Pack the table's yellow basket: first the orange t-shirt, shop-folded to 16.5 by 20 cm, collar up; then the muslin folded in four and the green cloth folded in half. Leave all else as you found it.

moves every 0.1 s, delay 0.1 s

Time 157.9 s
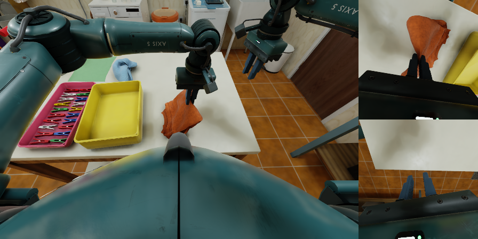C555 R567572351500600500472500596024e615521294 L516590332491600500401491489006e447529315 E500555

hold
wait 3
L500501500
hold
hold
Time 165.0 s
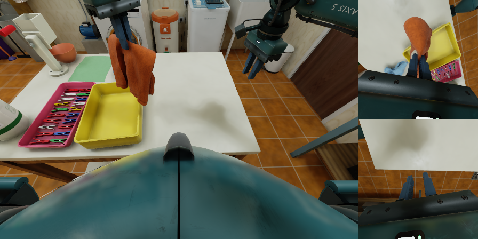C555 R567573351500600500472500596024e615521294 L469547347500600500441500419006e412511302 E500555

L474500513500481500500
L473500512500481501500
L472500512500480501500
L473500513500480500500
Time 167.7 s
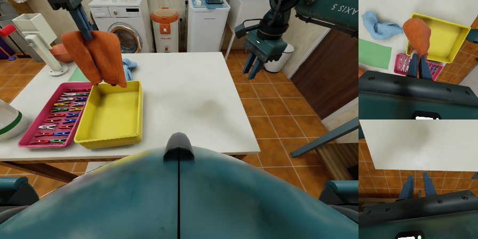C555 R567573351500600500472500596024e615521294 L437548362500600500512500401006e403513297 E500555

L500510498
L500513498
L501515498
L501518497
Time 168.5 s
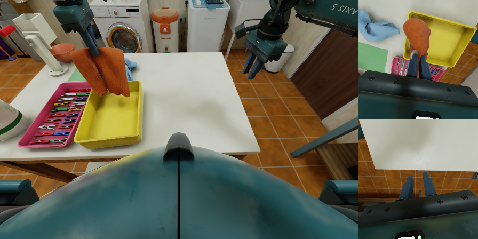C555 R567573351500600500472500596024e615521294 L437560360500600500512500401006e399518295 E500555

L501529497502500500500
L501527496
L501521494503499501500
L501515491504500501500
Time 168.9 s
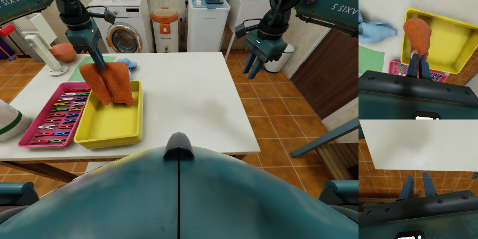C555 R567572351500600500472500596024e615521294 L438572358500600503513503401006e396523294 E500555

L501510484506500501500
L502507478506500501500
L503506473506500501500
L504507472506500501500
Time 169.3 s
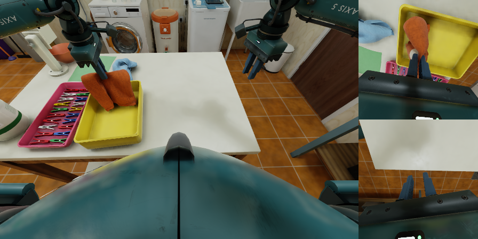C555 R567572351500600500472500596024e615521294 L438577352499599511512511401006e390525288 E500555

L504509473506499500500
L503511475506499500500
L503513476506500501500
L503516476506500501500
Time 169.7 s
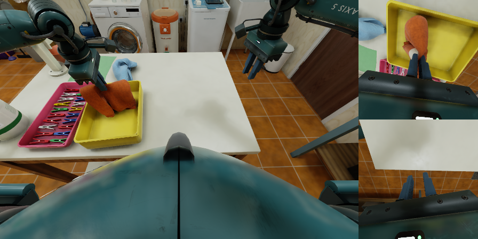C555 R567572351500600500472500596024e615521294 L440581341498598520513520403006e384527280 E500555

L503518478506500501500
L502519479506500501500
L502520481506500501500
L502520483506500501500
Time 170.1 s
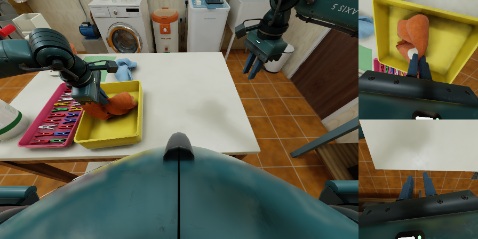C555 R567572351500600500472500596024e615521294 L441588332497596529512529405006e380530274 E500555

L501522486505500501500e497506493
L501523487505500501500e497506495
L501523489505500501500
L501522490505500501500
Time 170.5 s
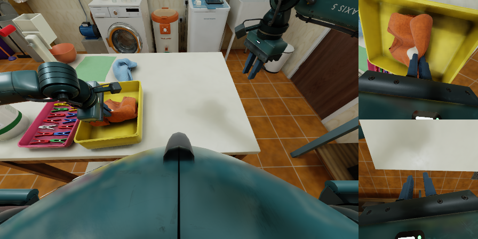C555 R567572351500600500472500596024e615521294 L442597325496593536512537408006e378533270 E500555

L501519493
L501516495502500500500
L500514497
L500512497
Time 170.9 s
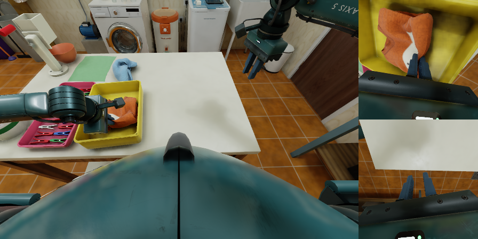C555 R567572351500600500472500596024e615521294 L442605322495591541511541410006e378536270 E500555

L500509498
L500507499501500501500
L500505500
L500504500
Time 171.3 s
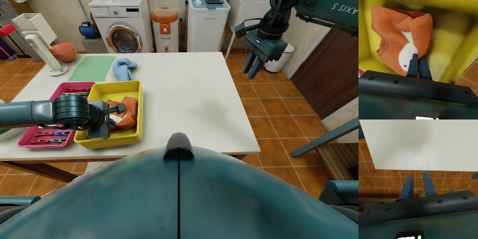C555 R567572351500600500472500596024e615521294 L442609321495591542511542410006e378538270 E500555

hold
hold
hold
hold
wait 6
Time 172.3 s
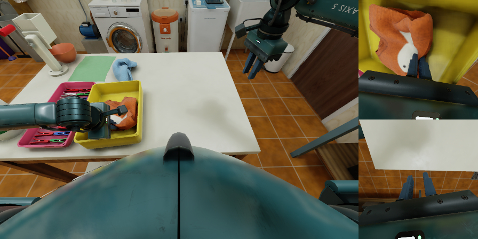C555 R567572351500600500472500596024e615521294 L442610321495591542511542410006e378539270 E500555

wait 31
L500500499500500500513
L500500498
L500500497
L500500497
hold
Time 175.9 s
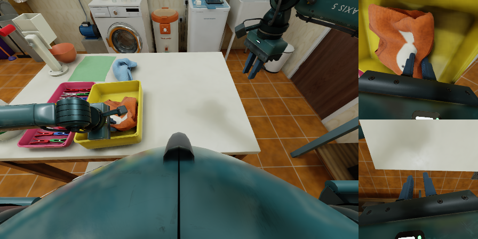C555 R567572351500600500472500596024e615521294 L442610320495591542511542410019e378539270 E500555

hold
hold
L500500499499500499500
hold
L500501498497500499500
